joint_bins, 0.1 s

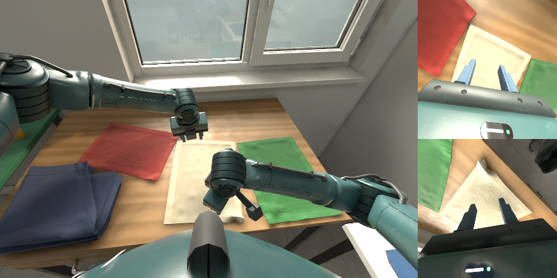R joints 48 22 -75 120 40 -105 27, 349 -36 867, 23 0 -97, -81 55 -19, 50. L joints 94 15 -117 81 77 -57 -97, 569 59 887, 35 -1 -94, 16 -98 7, 50. Torso joints 420. Base. Head 0 46. Camera 110 0 1349, 70 0 -72, 0 -100 0

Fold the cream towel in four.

125 125 129 125 124 127 138 116 126 125 129 122 130 128 122 116 128 128 128 128 128 128
